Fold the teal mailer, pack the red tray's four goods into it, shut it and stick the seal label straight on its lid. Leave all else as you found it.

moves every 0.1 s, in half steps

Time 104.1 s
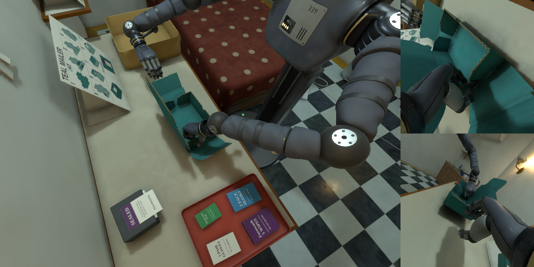C562 R455660418526587459548452427040t515519624i521574626m504574626r488575622l473577609e496610484 L498676334477591464551480416000t519465606i520451605m506455563r490458556l478458551e580592293

L506518497
L506518497
hold
L504516497
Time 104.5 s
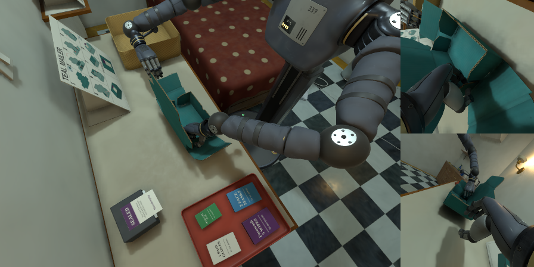C562 R455660417527587459548452427040t515519624i521574626m504574626r488575622l473577609e496610484 L499677334477591464551480416000t519465606i520451605m506455563r490457556l478458551e580592293

hold
hold
R512508483
R528514467498500500500e507506511
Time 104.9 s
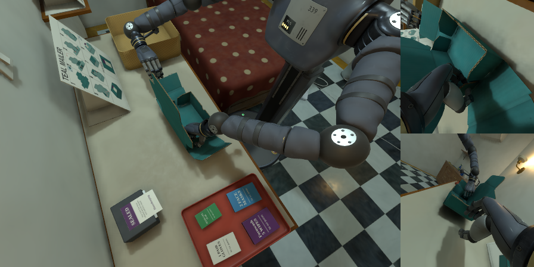C562 R457661415527587459548451427040t515519624i521574626m504574626r488575622l473577609e496610484 L499677334477591464551480416000t519465606i520451605m506455563r490457556l478458551e580592293

R535516458496500498500
R535512458495500495500
R532502456491500493500 L503514494
R528488453487500492500
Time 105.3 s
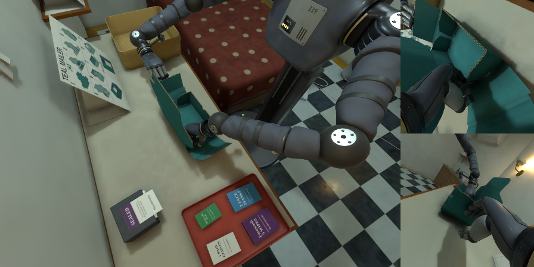C562 R465662406530584455546446430040t515519624i521574626m504574626r488575622l473577609e498613485 L499677334477591464551480416000t519465606i520451605m506455563r490457556l478458551e580592293

R528482453489502493500
R528482453493500495500
R528486451
R528490449m500501499e499500494
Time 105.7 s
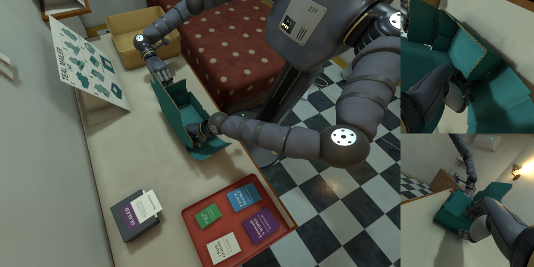C562 R471658396532581451544441432040t515519624i521574626m504573625r488575622l473577609e499615484 L499677334477591464551480416000t519465606i520451605m506455563r490457556l478458551e580592293

R529494447 Lt501479487i504517487
R528502449
R528516451502500500500
R526524457506502503500t500501500i500501499m500499500r500499500l500499500
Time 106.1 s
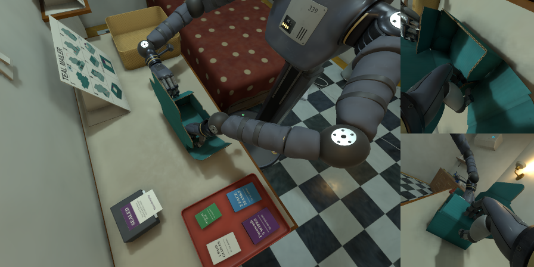C562 R478659386532582452544442431039t515519624i521572625m504575625r488575622l473577609e499617481 L499677334477591464551480416000t519465606i520451605m506455563r490457556l478458551e580592293

R518516466521500513500m500499501
R511506477537500525500i500503500
R504500484547500530500e468446496
R504502486547500530500t500498500i500502500m500504501r500502500l500502500e466446486
